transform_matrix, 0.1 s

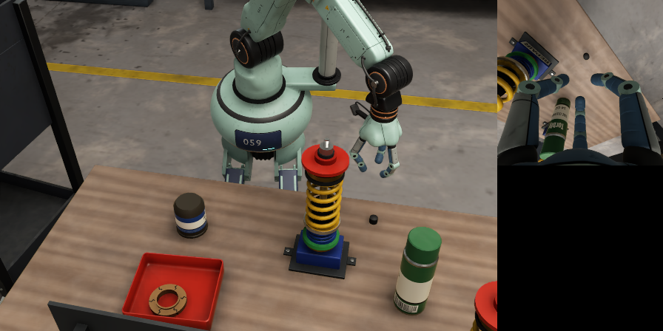R 374 312 209, -1 -1 -100, -13 99 -1, 40, tips 0 -28 147, 24 14 147, -24 14 146. Base. Camera 1410 129 1097, -75 -9 -65, -8 100 -4
matrix: -0.991 -0.135 -0.010 0.374 -0.135 0.991 -0.007 0.312 0.011 -0.006 -1.000 0.209; gripper: 0.040; thumb: 0.000 -0.028 0.147; index: 0.024 0.014 0.147; middle: -0.024 0.014 0.146
base: 0.000 0.000 0.000

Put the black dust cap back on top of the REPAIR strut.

matrix: -0.988 -0.152 -0.010 0.365 -0.152 0.988 -0.007 0.322 0.011 -0.006 -1.000 0.159; middle: -0.024 0.015 0.146
